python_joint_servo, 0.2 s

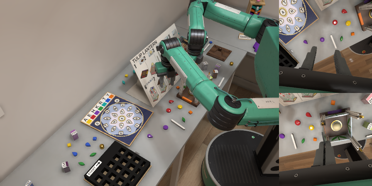R joints 96 35 -83 117 -81 97 121, 474 -100 219, 0 0 -100, -61 -79 0, 2. L joints 107 19 -95 87 -75 92 -9, 607 33 262, 0 1 -100, -97 -24 0, 40. Torso joints 586. Base. Camera 719 954 1176, 1 -68 -73, -100 -1 -1
right.servo_j([1.672, 0.605, -1.451, 2.049, -1.417, 1.691, 2.115])
right.gripper.move(0.002)
left.servo_j([1.869, 0.338, -1.662, 1.513, -1.301, 1.605, -0.159])
left.gripper.move(0.040)
torso.move(0.586)
base.move(0.000, 0.000, 0.000)

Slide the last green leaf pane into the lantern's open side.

right.servo_j([1.663, 0.608, -1.458, 2.052, -1.428, 1.685, 2.113])
right.gripper.move(0.000)
